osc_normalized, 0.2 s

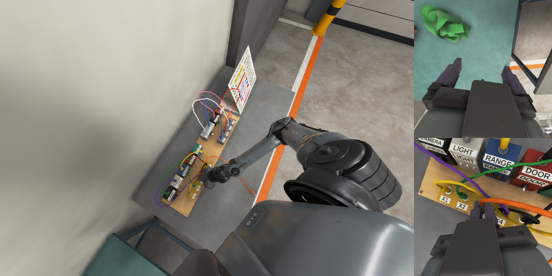R 289 -69 75, 40 42 -81, 72 -69 0, 13. L 167 627 222, 0 0 -100, 0 -100 0, 94. Base. Head -45 68. Camera 200 -40 976, 26 -26 -93, -71 -71 0

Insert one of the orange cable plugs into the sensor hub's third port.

[-0.007, -0.006, -0.026, -0.018, 0.015, -0.011, 0.99, 0.000, 0.000, 0.000, 0.000, 0.000, 0.000, -1.00, 0.000, 0.000, 0.000, 0.000, 0.000]
